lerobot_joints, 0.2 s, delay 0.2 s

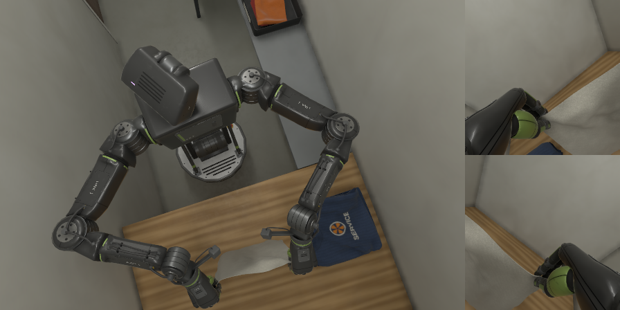R joints 112 45 -99 101 65 -61 66, 594 -159 375, 25 12 -96, 97 3 25, 0, tips 16 38 125, 22 50 126, 5 45 124, -13 47 122, -28 49 109. L joints 103 35 -89 91 64 -60 50, 625 99 372, 25 -9 -96, -94 23 -26, 0, tips 17 -42 125, 24 -53 126, 6 -47 126, -13 -47 122, -28 -49 109. Torso joints 444. Base. Camera 323 18 1218, -11 5 -99, 41 91 0
{"right_j1.pos": 112.4, "right_j2.pos": 44.9, "right_j3.pos": -99.0, "right_j4.pos": 101.4, "right_j5.pos": 64.7, "right_j6.pos": -60.8, "right_j7.pos": 65.7, "right_grip.pos": 0, "right_thumb_x.pos": 15.8, "right_thumb_y.pos": 38.0, "right_thumb_z.pos": 125.1, "right_index_x.pos": 21.8, "right_index_y.pos": 50.4, "right_index_z.pos": 125.7, "right_middle_x.pos": 5.1, "right_middle_y.pos": 45.2, "right_middle_z.pos": 124.1, "right_ring_x.pos": -12.6, "right_ring_y.pos": 47.0, "right_ring_z.pos": 121.9, "right_little_x.pos": -27.9, "right_little_y.pos": 49.0, "right_little_z.pos": 109.0, "left_j1.pos": 103.3, "left_j2.pos": 35.4, "left_j3.pos": -88.6, "left_j4.pos": 90.9, "left_j5.pos": 64.4, "left_j6.pos": -60.1, "left_j7.pos": 50.3, "left_grip.pos": 0, "left_thumb_x.pos": 16.6, "left_thumb_y.pos": -42.4, "left_thumb_z.pos": 125.0, "left_index_x.pos": 23.8, "left_index_y.pos": -53.2, "left_index_z.pos": 126.2, "left_middle_x.pos": 6.3, "left_middle_y.pos": -47.1, "left_middle_z.pos": 125.9, "left_ring_x.pos": -12.7, "left_ring_y.pos": -46.7, "left_ring_z.pos": 121.6, "left_little_x.pos": -27.5, "left_little_y.pos": -48.7, "left_little_z.pos": 109.1, "t1.pos": 444.2, "forward.pos": 0.0, "left.pos": 0.0, "turn_left.pos": 0.0}

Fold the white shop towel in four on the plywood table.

{"right_j1.pos": 112.4, "right_j2.pos": 44.9, "right_j3.pos": -99.0, "right_j4.pos": 101.4, "right_j5.pos": 64.6, "right_j6.pos": -60.8, "right_j7.pos": 65.7, "right_grip.pos": 0, "right_thumb_x.pos": 20.3, "right_thumb_y.pos": 75.6, "right_thumb_z.pos": 105.5, "right_index_x.pos": 18.7, "right_index_y.pos": 28.8, "right_index_z.pos": 115.2, "right_middle_x.pos": 4.7, "right_middle_y.pos": 37.6, "right_middle_z.pos": 119.6, "right_ring_x.pos": -12.6, "right_ring_y.pos": 46.9, "right_ring_z.pos": 121.9, "right_little_x.pos": -27.9, "right_little_y.pos": 49.0, "right_little_z.pos": 109.0, "left_j1.pos": 103.3, "left_j2.pos": 35.3, "left_j3.pos": -88.6, "left_j4.pos": 90.8, "left_j5.pos": 64.4, "left_j6.pos": -60.1, "left_j7.pos": 50.3, "left_grip.pos": 0, "left_thumb_x.pos": 19.5, "left_thumb_y.pos": -79.3, "left_thumb_z.pos": 105.4, "left_index_x.pos": 18.7, "left_index_y.pos": -32.5, "left_index_z.pos": 116.2, "left_middle_x.pos": 4.8, "left_middle_y.pos": -36.6, "left_middle_z.pos": 119.9, "left_ring_x.pos": -12.7, "left_ring_y.pos": -46.7, "left_ring_z.pos": 121.7, "left_little_x.pos": -27.6, "left_little_y.pos": -49.3, "left_little_z.pos": 109.0, "t1.pos": 444.2, "forward.pos": 0.0, "left.pos": 0.0, "turn_left.pos": 0.0}
